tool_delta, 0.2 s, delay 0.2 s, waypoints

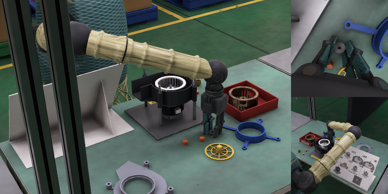R 204 968 1480, -1 100 0, 82 1 -57, 26. Base. Camera 987, -2 49 87, 100 4 0

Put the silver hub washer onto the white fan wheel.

R500499489500500501490 B501500500
